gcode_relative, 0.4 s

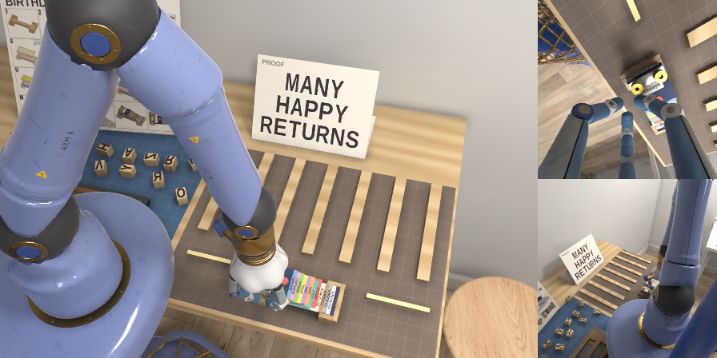R 240 -215 64, 0 0 -100, 76 -65 0, 17, tips 0 -15 147, 17 10 148, -13 7 146. Base. Camera -47 -514 896, 46 42 -78, 60 -80 -7

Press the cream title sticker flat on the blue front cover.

G91 G1 X0.2 Y0.2 Z6.4 A0.0 B0.0 C0.0 S14.8
M100 (index) -4.2 -2.4 -2.1
